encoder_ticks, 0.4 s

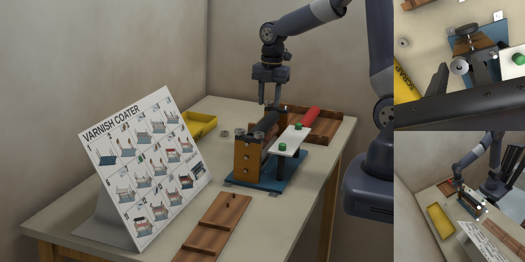R joints 17 26 92 0 62 -106, 459 -123 161, 1 0 -100, -100 2 -1, 40. Torso joints 475. Base. Camera 14 1480 705, 37 -85 -37, -92 -40 2
2244,2343,3094,2049,2751,843,40,475,0,0,2048

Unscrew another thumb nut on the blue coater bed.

2244,2341,3098,2052,2746,1482,40,475,0,0,2048
